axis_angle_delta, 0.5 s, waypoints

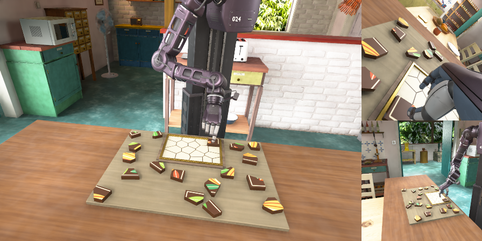R 336 -200 64, 0 0 -100, 85 -52 0, 24, tips 13 14 104, 13 64 105, 5 37 62, -8 34 55, -18 33 49. Base. Camera 926 -572 497, -81 33 -48, 35 93 4

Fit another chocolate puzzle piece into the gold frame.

position: 14.4 -11.7 4.1; rotation: 0.05 0.03 -1.00 6.6; gripper: 2.6; thumb: 0.0 -0.2 0.0; index: 0.0 0.2 0.0; middle: 0.0 0.0 0.1; ring: 0.0 0.0 0.1; little: 0.0 0.0 0.0
